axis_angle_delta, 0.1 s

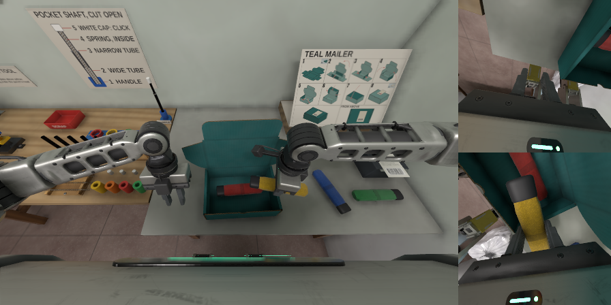R 299 -149 882, 0 0 -100, 98 -21 0, 40. L 254 156 878, -34 -2 -94, 5 -100 0, 28. Base. Head 0 55. Camera 112 0 1325, 57 0 -82, 0 -100 0

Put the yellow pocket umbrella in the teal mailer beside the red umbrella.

right position: -1.4 5.6 0.0; rotation: 0.00 0.00 1.00 10.5; gripper: 3.2
left position: 0.0 0.0 0.0
head: -0.1 -0.1
